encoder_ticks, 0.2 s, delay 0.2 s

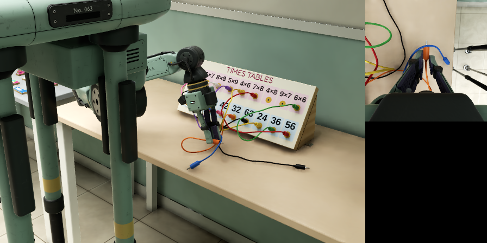R joints -70 74 75 142 -99 -91 18, 525 -78 88, 0 -37 -93, -100 -1 0, 13. Torso joints 615. Base. Camera -420 -721 636, 71 57 -40, 64 -77 3
1252,2889,2904,3660,925,1013,2256,13,615,0,0,2048

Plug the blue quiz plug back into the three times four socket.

1318,2919,3001,3649,1022,990,2281,0,614,0,0,2048
